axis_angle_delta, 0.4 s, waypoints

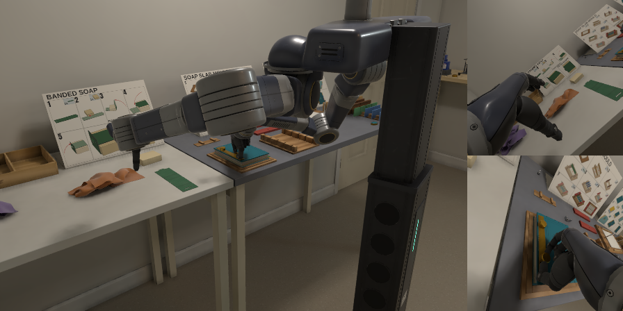R 488 -113 35, 4 -3 -100, 79 -61 5, 8, tips 17 31 107, 18 62 108, 7 45 63, -10 42 56, -22 42 51. L 472 362 223, 47 -28 -84, -72 43 -55, 96, tips 15 12 123, 21 -106 124, 4 -106 125, -13 -107 122, -28 -104 102. Base. Camera -331 941 583, 58 -73 -38, -79 -62 -2

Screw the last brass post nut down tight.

right position: 0.0 0.0 0.0; rotation: -0.12 0.10 0.99 1.5; gripper: 0.7; thumb: 0.0 -0.1 0.0; index: 0.0 0.1 0.0; middle: 0.0 0.0 0.0; ring: 0.0 -0.1 0.0; little: 0.0 0.0 0.0
left position: 0.0 0.0 0.0; rotation: -0.11 0.98 0.14 0.1; thumb: 0.0 0.0 0.0
base: 0.0 0.0 0.0
